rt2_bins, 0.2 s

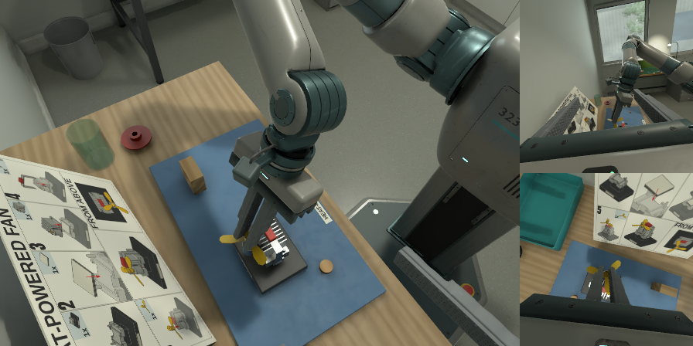R 540 -218 167, 38 0 -93, -2 -100 0, 14. L 571 -33 395, -11 -99 -13, -99 11 1, 128. Camera 675 -38 724, -35 -39 -85, -75 67 0

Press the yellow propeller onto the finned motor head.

0 128 128 127 128 128 128 255 128 128 128 128 128 128 0
